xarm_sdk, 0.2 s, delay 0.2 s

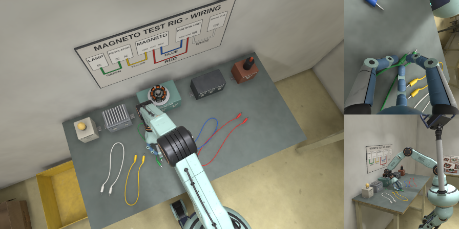R 378 91 839, -66 3 -75, -34 88 33, 21, tips 0 -17 145, 17 10 146, -16 9 146. Base. Camera 179 115 2003, 29 -13 -95, -38 -93 1
arm.set_servo_cartesian([377.7, 91.1, 838.9, 156.0, -34.8, -144.6])
arm.set_gripper_position(123)
arm.move_thumb(0.0, -17.1, 145.4)
arm.move_index(16.7, 9.6, 146.4)
arm.move_middle(-16.0, 9.1, 145.9)
base.move(0.0, 0.0, 0.0)

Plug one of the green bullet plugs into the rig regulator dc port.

arm.set_servo_cartesian([363.2, 96.0, 836.3, 155.9, -34.9, -144.5])
arm.set_gripper_position(95)
arm.move_thumb(0.0, -16.6, 145.6)
arm.move_index(12.7, 7.6, 145.4)
arm.move_middle(-13.2, 7.6, 145.3)
base.move(-0.2, -0.1, 0.0)
